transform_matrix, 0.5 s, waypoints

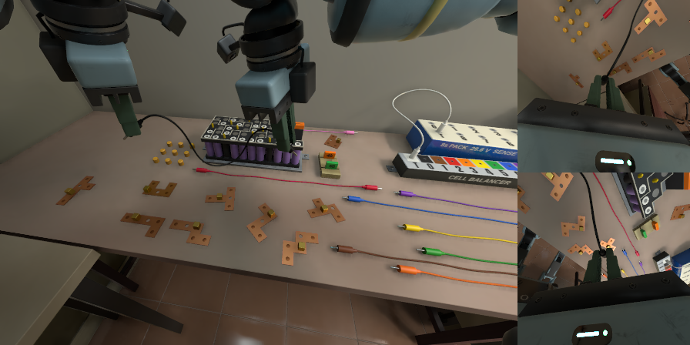R 487 -81 996, 4 -23 -97, 80 -58 17, 11. L 512 162 1027, 19 22 -96, -88 -39 -26, 11. Base. Camera 237 -9 1170, 71 -7 -70, -10 -99 0
right matrix: 0.599 0.800 0.042 0.487 0.785 -0.575 -0.230 -0.081 -0.160 0.171 -0.972 0.996; gripper: 0.011
left matrix: 0.432 -0.883 0.185 0.512 -0.893 -0.391 0.222 0.162 -0.123 -0.261 -0.957 1.027; gripper: 0.011
base: 0.000 0.000 0.000

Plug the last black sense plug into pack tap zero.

right matrix: 0.853 0.519 0.051 0.469 0.520 -0.853 -0.029 -0.097 0.028 0.051 -0.998 1.020; gripper: 0.000
left matrix: 0.823 -0.561 0.091 0.475 -0.565 -0.824 0.029 0.117 0.059 -0.075 -0.995 1.032; gripper: 0.000
